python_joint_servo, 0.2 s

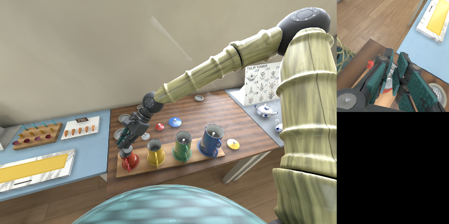R joints 117 21 60 126 -36 -24 -59, 430 185 996, -36 61 -71, 86 50 0, 11. Torso joints 640. Base. Camera 131 -3 1490, 70 -2 -71, -3 -100 0
arm.servo_j([2.035, 0.360, 1.047, 2.206, -0.622, -0.423, -1.029])
arm.gripper.move(0.011)
torso.move(0.640)
base.move(0.000, 0.000, 0.000)

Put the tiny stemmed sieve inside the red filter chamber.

arm.servo_j([2.036, 0.340, 1.047, 2.205, -0.622, -0.407, -1.020])
arm.gripper.move(0.007)
base.move(0.000, 0.000, -0.001)
